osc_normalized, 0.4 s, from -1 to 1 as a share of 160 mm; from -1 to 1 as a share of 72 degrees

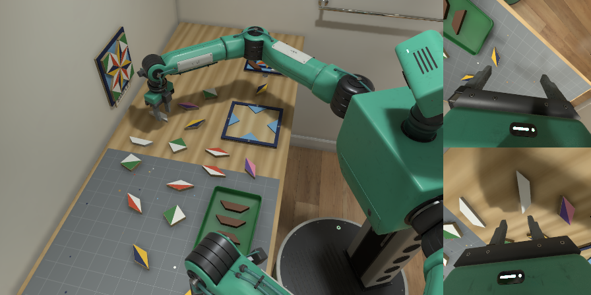R 651 -531 63, 0 1 -100, -71 -70 -1, 46. L 610 227 212, 0 0 -100, 0 100 0, 110. Base. Camera 645 460 975, -14 -64 -76, -97 22 -1

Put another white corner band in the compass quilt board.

[0.067, -0.291, -0.042, -0.004, 0.000, -0.021, 0.16, 0.000, -0.002, 0.000, 0.000, 0.000, 0.000, -1.00, 0.000, 0.000, 0.000]
